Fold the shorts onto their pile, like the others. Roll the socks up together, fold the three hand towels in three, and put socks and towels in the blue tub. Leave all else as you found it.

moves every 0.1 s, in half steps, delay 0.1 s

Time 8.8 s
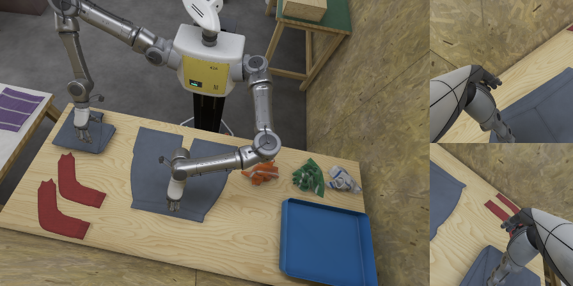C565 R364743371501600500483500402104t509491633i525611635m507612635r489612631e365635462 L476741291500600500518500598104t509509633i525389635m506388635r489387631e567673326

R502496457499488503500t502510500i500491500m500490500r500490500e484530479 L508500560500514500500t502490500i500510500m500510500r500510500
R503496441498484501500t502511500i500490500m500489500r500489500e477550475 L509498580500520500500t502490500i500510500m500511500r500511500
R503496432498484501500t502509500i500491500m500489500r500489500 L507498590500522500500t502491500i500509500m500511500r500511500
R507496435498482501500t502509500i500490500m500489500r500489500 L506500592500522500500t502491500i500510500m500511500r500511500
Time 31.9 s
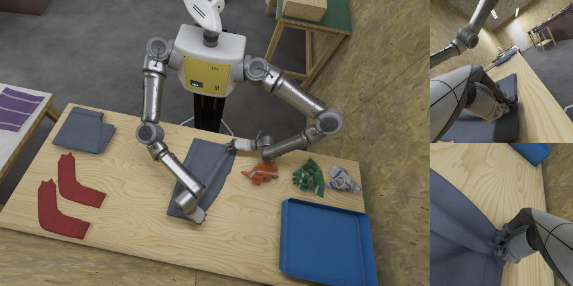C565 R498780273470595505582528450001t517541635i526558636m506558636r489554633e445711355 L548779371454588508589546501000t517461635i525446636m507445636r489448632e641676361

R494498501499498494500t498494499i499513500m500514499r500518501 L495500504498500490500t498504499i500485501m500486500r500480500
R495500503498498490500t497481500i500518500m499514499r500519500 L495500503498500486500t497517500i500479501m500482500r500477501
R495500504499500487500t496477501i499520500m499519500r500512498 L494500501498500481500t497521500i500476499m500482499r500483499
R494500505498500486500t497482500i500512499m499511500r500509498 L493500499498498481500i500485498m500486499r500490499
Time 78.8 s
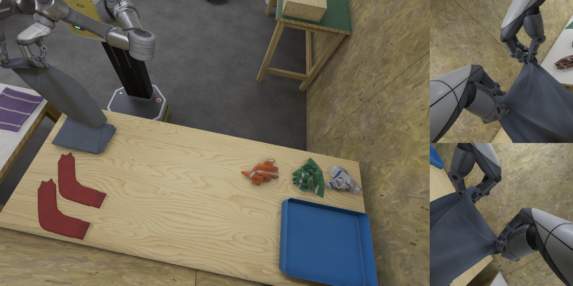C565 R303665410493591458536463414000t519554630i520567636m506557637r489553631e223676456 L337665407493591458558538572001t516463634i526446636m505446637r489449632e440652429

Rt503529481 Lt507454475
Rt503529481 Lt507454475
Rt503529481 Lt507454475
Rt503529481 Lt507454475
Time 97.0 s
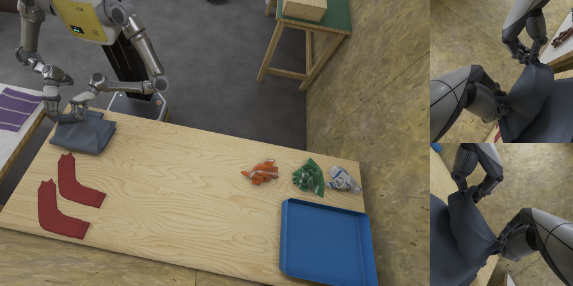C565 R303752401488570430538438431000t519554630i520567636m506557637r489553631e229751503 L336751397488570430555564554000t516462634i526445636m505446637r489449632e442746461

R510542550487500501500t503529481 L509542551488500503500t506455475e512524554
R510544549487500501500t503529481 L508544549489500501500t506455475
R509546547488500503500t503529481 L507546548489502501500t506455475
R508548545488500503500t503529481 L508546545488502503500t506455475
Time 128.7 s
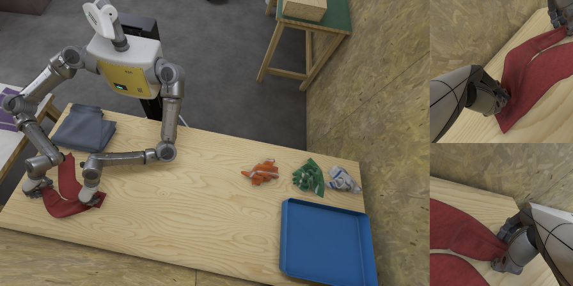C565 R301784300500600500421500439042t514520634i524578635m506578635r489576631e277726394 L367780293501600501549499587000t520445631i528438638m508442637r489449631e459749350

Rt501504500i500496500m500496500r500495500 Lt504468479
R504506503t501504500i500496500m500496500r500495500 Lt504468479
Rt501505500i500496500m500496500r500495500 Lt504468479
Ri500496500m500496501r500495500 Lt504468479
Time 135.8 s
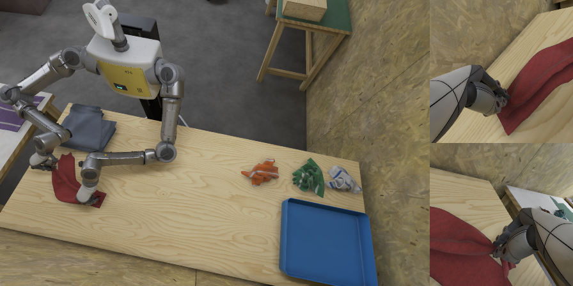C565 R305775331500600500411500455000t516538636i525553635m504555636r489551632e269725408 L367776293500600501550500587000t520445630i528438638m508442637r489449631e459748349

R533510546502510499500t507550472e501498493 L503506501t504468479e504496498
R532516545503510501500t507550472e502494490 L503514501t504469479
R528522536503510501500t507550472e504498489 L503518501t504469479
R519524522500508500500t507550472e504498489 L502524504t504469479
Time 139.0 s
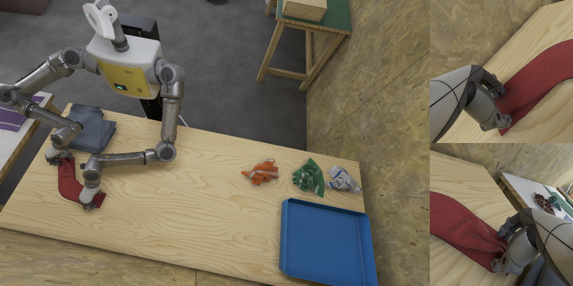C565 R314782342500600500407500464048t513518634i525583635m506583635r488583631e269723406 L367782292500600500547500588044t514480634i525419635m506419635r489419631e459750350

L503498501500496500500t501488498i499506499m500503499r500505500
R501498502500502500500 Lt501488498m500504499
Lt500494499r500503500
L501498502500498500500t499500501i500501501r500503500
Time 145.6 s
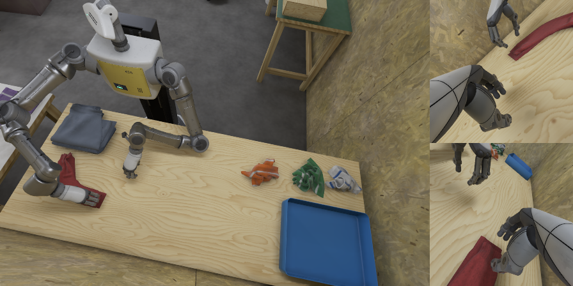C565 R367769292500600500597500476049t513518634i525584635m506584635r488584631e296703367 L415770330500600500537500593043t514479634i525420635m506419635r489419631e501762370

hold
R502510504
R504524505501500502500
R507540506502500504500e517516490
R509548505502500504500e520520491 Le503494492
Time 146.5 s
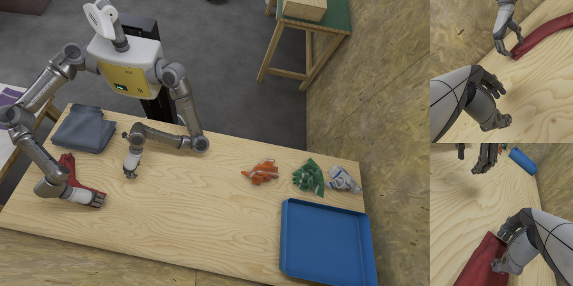C565 R369781292497600501597503476049t513518634i525584635m506584635r488584631e299708366 L415770330500600500537500593043t514479634i525420635m506419635r489419631e501762370

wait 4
R499498503
hold
hold
hold
R499500503
R499502503
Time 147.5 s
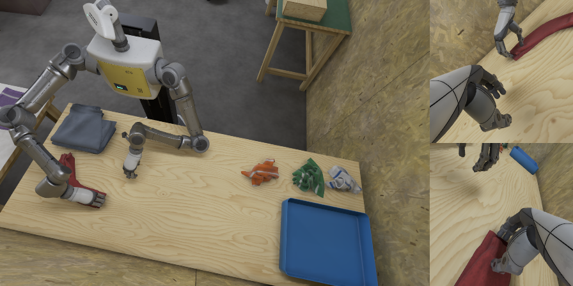C565 R369781292497600501597504476049t513518634i525584635m506584635r488584631e299708366 L415770330500600500537500593043t514479634i525420635m506419635r489419631e501762370

R501502502
R501502502
hold
R499502503
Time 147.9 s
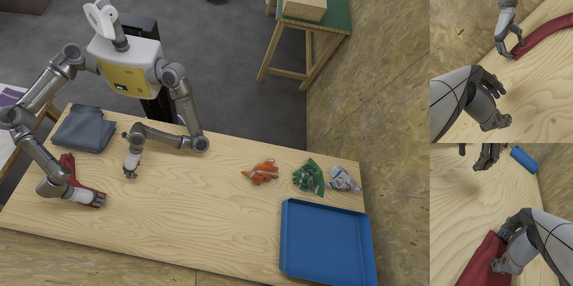C565 R369782292497600501597504476049t513518634i525584635m506584635r488584631e299709366 L415770330500600500537500593043t514479634i525420635m506419635r489419631e501762370

R501504502
R501506502
R501504502
hold
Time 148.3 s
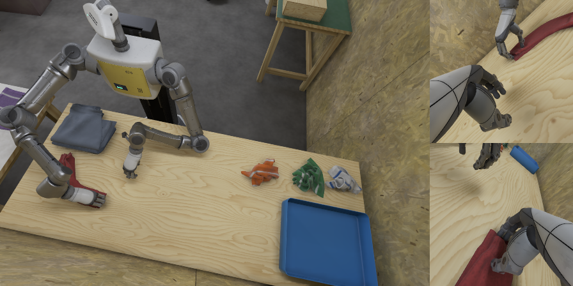C565 R369783292497600501597503476049t513518634i525583635m506584635r488584631e299709366 L415770330500600500537500593043t514479634i525420635m506419635r489419631e501762370

R499504503t500499500
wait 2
Ri500501501
R499504503
hold
R499506503t500500501
hold
Rm501501501
Ri500502500
hold
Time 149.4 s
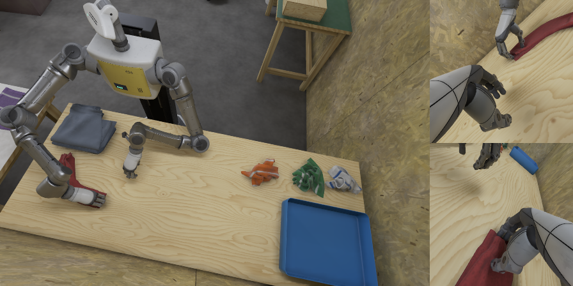C565 R369783292497600501597503476049t513518635i525583636m507584635r488584631e299710366 L415770330500600500537500593043t514479634i525420635m506419635r489419631e501762370

hold
Rt501504500i500497500m500497500r500498500
R497504504t501506500i500495500m500495500r500495500
R495504504i500495500m500495500
R493504503t501506500i500495500m500495500r500495500
R493504503t501506499i500495500m500495500r500495500
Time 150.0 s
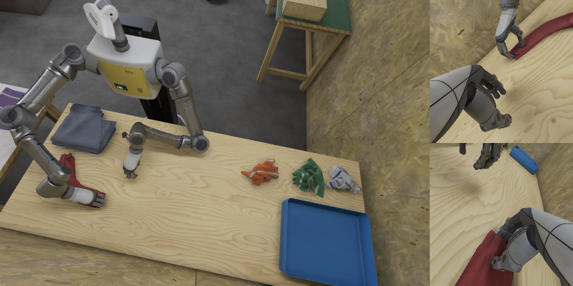C565 R368783293497600501597503476040t514522635i525579636m507579635r488580631e299710366 L415770330500600500537500593043t514479634i525420635m506419635r489419631e501762370

R494504505t501506499i500495500m500495500r500495500
R494504505t501506500i500494500m500495500r500495500
R494504505i500495500m500495500r500495500
R493506503t501504500i500494500m500495500r500495500
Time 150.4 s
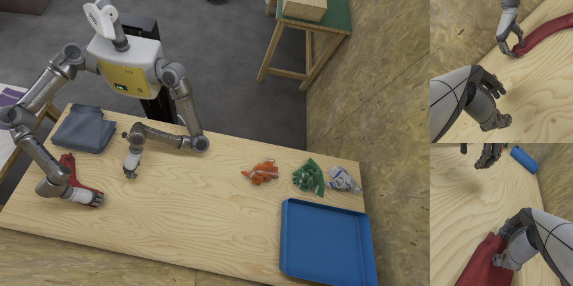C565 R367783293497600501597503476029t515528634i525574636m507573635r488573631e298710367 L415770330500600500537500593043t514479634i525420635m506419635r489419631e501762370

R494506505t501505500i500494500m500495500r500495500
R494506505t501505500i500494500m500495500r500495500
R494506505t501505500i500494500m500495500r500495500
R494506505t501506500i500494500m500495500r500495500
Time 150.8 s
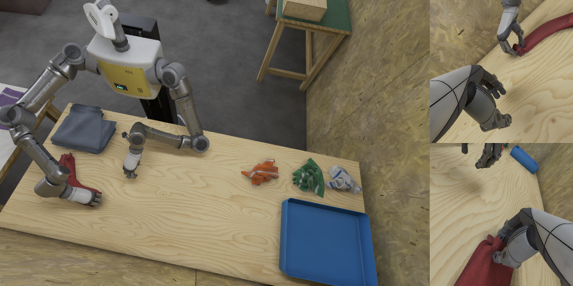C565 R366783293497600501597503476016t516533635i525566636m507566635r488566631e297710367 L415770330500600500537500593043t514479634i525420635m506419635r489419631e501762370

R494506505t501506500i500494500m500495500r500495500
R494506505t501506500i500494500m500495500r500495500
R494508505t501506500i500494500m500495500r500495500
R494508505t501507499i499493499m499494499r500495500
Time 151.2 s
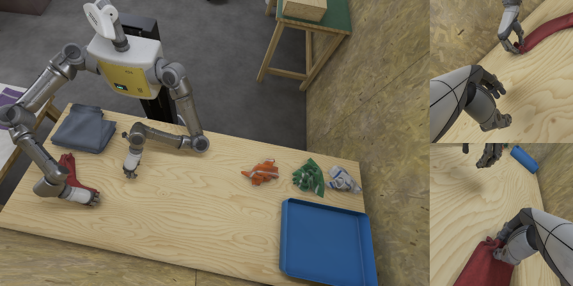C565 R365783293497600501597503476008t516537635i525561636m507562636r488561632e297709368 L415770330500600500537500593043t514479634i525420635m506419635r489419631e501762370

R493508508t501508499i499492499m499493499r500494500
Rt501503499i499497499m500493499r500494500
R495508504t501506498i499495498m500497498r500494500
Rt503525491i497484494m500492496
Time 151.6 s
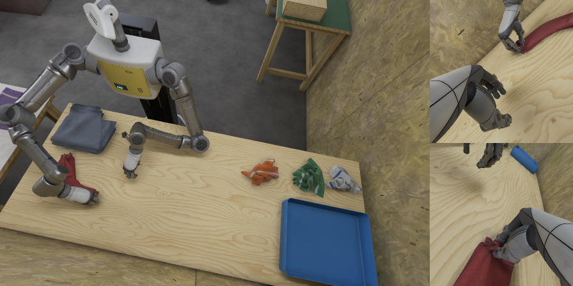C565 R364783293497600501597503476005t516537636i525557636m507558636r488554632e296709368 L415770330500600500537500593043t514479634i525420635m506419635r489419631e501762370

Rt506542480i495477489m499488493
Rt508551472i493473486m499485492
Rt507550472
Rt507549472
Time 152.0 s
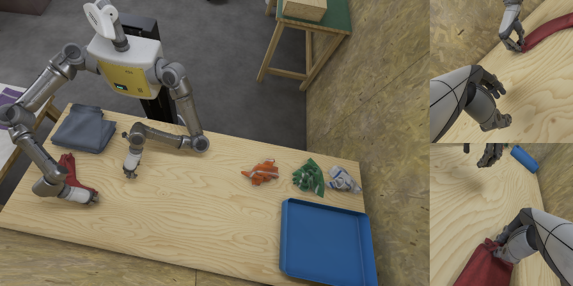C565 R364783293496600501597504476002t517539635i525556636m510558636r488552632e296709368 L415770330500600500537500593043t514479634i525420635m506419635r489419631e501762370

Rt507549472
Rt507549472
Rt507549472
Rt507549472
Rt507549472
Rt507549472
Rt507549472
R498502505500500496500t507549472
R494492507498500492500t507549472
R488482508495500485500t507549472
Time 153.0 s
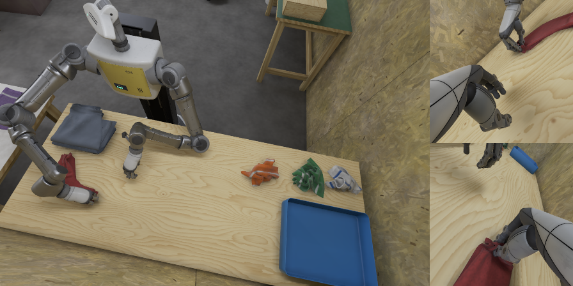C565 R364783294498600501597502476001t517540635i526556636m510558636r488552632e296710369 L415770330500600500537500593043t514479634i525420635m506419635r489419631e501762370

R484470508494500478500t507549472
R480470509495500476500t507549472m495484492
R477476508494500474500t507548472
R477484508494500474500t507548473
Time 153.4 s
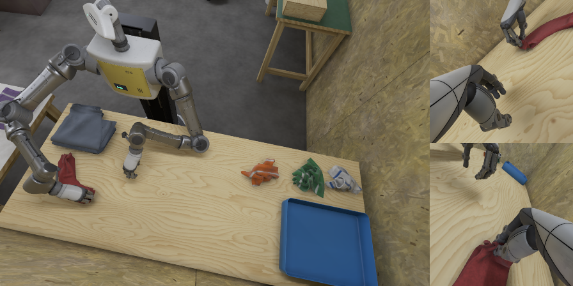C565 R361778295513599497596486476000t517541635i526557637m506557635r488552632e290712374 L415770330500600500537500593043t514479634i525420635m506419635r489419631e501762370

R475490507494500474500t507547473
R475492507494500474500t507547473
R475494507493500475500t507546473 L501498502
R476496509493500475500t507546473
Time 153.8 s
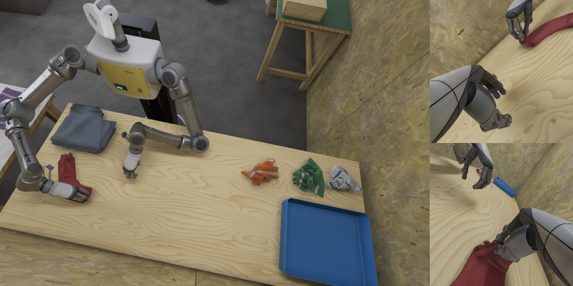C565 R356775296532594492592467477000t517542635i526558637m503555635r488551632e285718381 L415770330500600500537500593043t514479634i525420635m506419635r489419631e501762370

R476498509494500474500t507546473e498534519
R476502509494500474500t507546473
R475506507495500476500t507546473
R475512507495500476500t507545473
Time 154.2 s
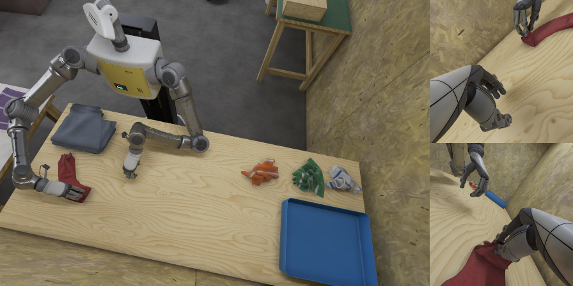C565 R351775297551585487583448479000t517543635i526558637m503555635r488551632e283728388 L415770330500600500537500593043t514479634i525420635m506419635r489419631e501761370

R476516509493500475500t507545473
R480520509494500478500t507545473
R486518507497500484500t507545473
R493510503498500490500t507545473
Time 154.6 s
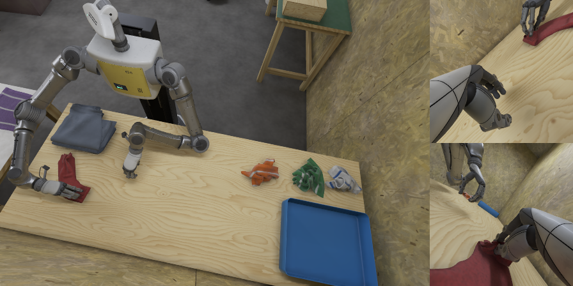C565 R346779298564576484573434481000t517543634i526558637m503555635r488551632e286736391 L415770330500600500537500593043t514479634i525420635m506419635r489419631e501761370

Rt507545473
Rt507545473
Rt507545473
Rt507545473
Rt507545473
Rt507545473
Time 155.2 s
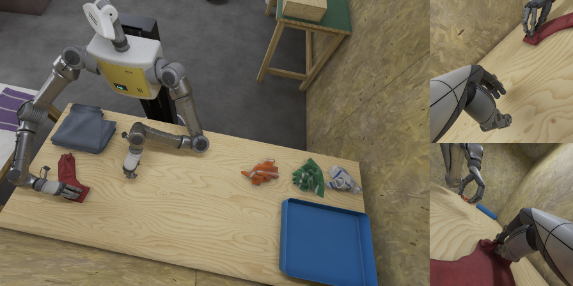C565 R346779298565574484572433482000t517543634i526559637m503555635r488551632e286737391 L415770330500600500537500593043t514479634i525420635m506419635r489419631e501761370

R503498501500498500500t507545473
Rt507545473
Rt507545473
R503498501t507545473
Rt507545473
Rt506544474i492470485m503489493r500501500
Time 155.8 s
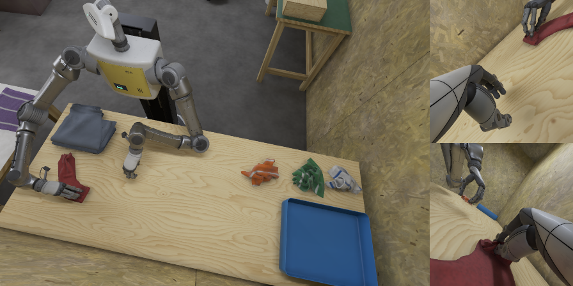C565 R346779298565574484572433482000t517543634i526559637m503555635r488551632e287737390 L415770330500600500537500593043t514479634i525420635m506419635r489419631e501761370

R501492502t503527487i495484493m503498497r500505500
R498486501501502502500t498494499i499509499m502514500r500523501
R498480501502502508500t496474500i499523500m499527501r500535501
R499478503502500514500t495469500i499526498m500525501r500527500
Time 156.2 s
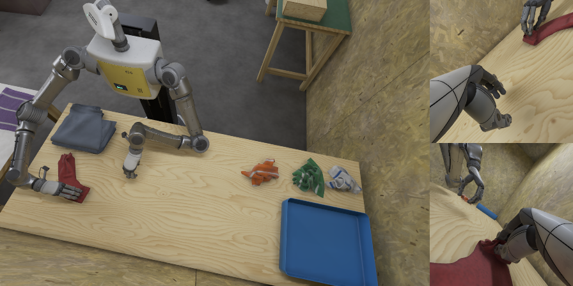C565 R346778298564575484573434481005t517542633i525564637m506563634r488565632e286736391 L415770330500600500537500593043t514479634i525420635m506419635r489419631e501761370

R501476502503500521500t496473500i499522498m500520500r500513499
R504480503505500524500t498490499i500508498m500508499r500504499e481452489
R503484501506500526500t500499500m500503500
R503488501508500527500i500498500
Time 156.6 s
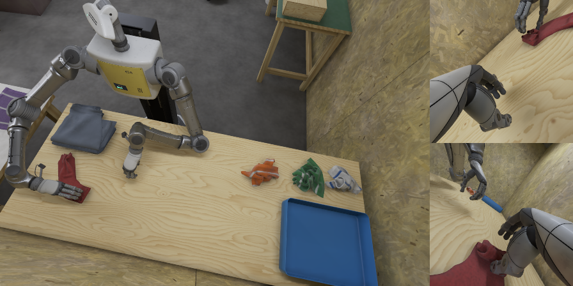C565 R345774298552585487582447480058t512513634i525588635m506587635r488586632e282729390 L415770330500600500537500593043t514479634i525420635m506419635r489419631e501761370

R507492501508500527500m500499500
R509492500506500528500t500501500
R511494499506500528500
R513492499506500528500
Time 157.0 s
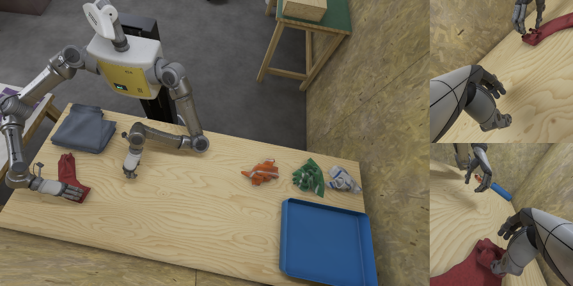C565 R346774298534594492591465477055t513515634i525586635m506586635r488586632e280719387 L415770330500600500537500593043t514479634i525420635m506419635r489419631e501761370

R514494498506500528500
R515494499506500526500
R515496499506500526500e517462470
R515496499506500526500
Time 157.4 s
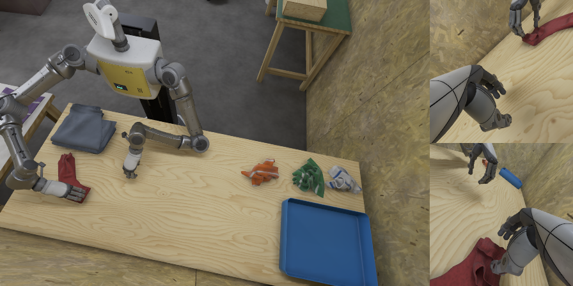C565 R348773298515599497596485476055t513515634i524586635m506586635r488586632e282711382 L415770330500600500537500593043t514479634i525420635m506419635r489419631e501761370

R513496499504500522500
R509496500503500516500
hold
hold
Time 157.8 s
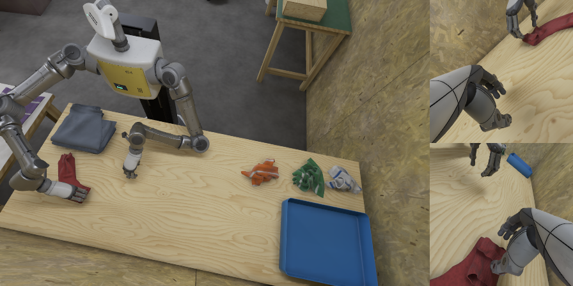C565 R349773297500600500597500475055t513515634i524586635m506586635r488586632e285705377 L415770330500600500537500593043t514479634i525420635m506419635r489419631e501761370

hold
hold
R510500502500500504500t500502500i500498500m500498500r500497500
R516504501502500510500t501505500i500496500m500495500r500495500
R522506501503500516500t500501500i500499500m500499500
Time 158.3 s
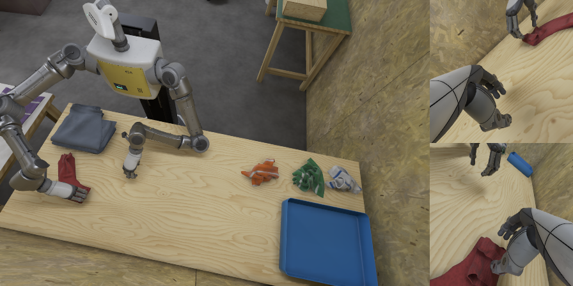C565 R350773297499600500597501475054t513516634i524586635m506586635r488586632e285705376 L415770330500600500537500593043t514479634i525420635m506419635r489419631e501761370

R523508502505500520500t501511499i500494500m500497500
R521512503506498522500t500501500i500499500m500499500
R516512501506498522500t500507499i500497500m500498500
R510512502504500522500t500497500i500501500
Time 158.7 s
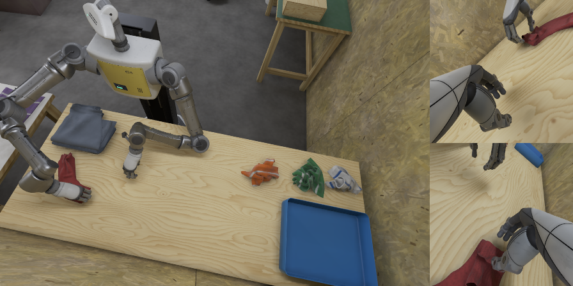C565 R353776297486599504596515476042t514523634i524581635m506582635r488582632e291703371 L415770330500600500537500593043t514479634i525420635m506419635r489419631e501761370

R505512502504500522500
R504514503507500523500
R504514500506500522500
R505512502504500518500e532492478
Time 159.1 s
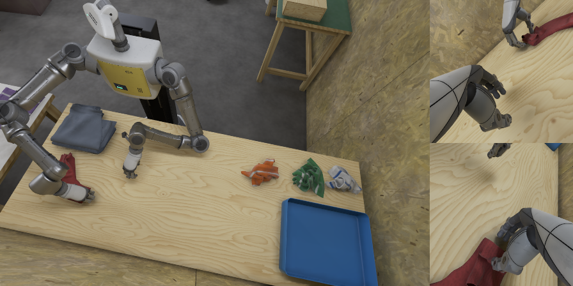C565 R354779297468594508592533477045t514521634i524581635m506581635r488582632e299701365 L415770330500600500537500593043t514479634i525420635m506419635r489419631e501761370

R501508502501500513500
R501502502501500506500
R499500503
hold
